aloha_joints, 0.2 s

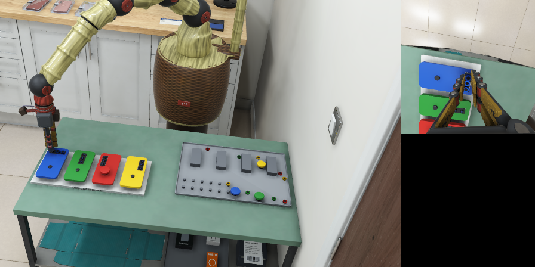R joints 38 54 23 54 0 49 -145, 626 -462 71, 0 0 -100, -96 -29 0, 15. Torso joints 300. Base. Camera 1853 208 1220, -78 -6 -62, -14 99 9
[0.662, 0.946, 0.393, 0.946, 0.004, 0.850, -2.528, 0.11, 0.300, 0.000, 0.000, 0.000]

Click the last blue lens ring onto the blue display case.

[0.662, 0.946, 0.394, 0.947, 0.005, 0.850, -2.528, 0.00, 0.300, 0.000, 0.000, 0.000]
